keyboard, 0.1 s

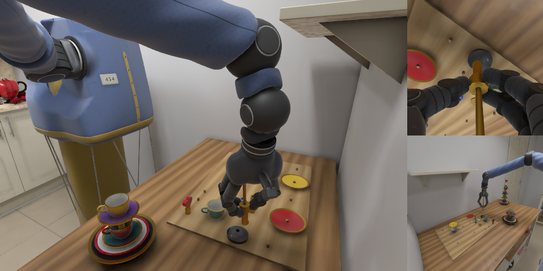R 97 334 431, 0 95 32, -99 4 -10, 13, tips 0 -17 176, 15 18 177, -15 19 177. Base. Camera 475, 0 35 94, 100 1 0

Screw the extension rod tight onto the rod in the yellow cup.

> a14 r5 w1 q4 x13
